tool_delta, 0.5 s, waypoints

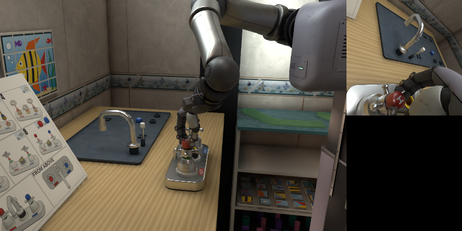R 38 285 727, 0 100 -1, -53 0 85, 18, tips 13 25 104, 21 56 106, 6 55 105, -9 34 49. Base. Camera 396, 0 29 96, 100 -1 0

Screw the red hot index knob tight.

R502502500500500638485t501508498i499494499m500495499r500501498 B500500500
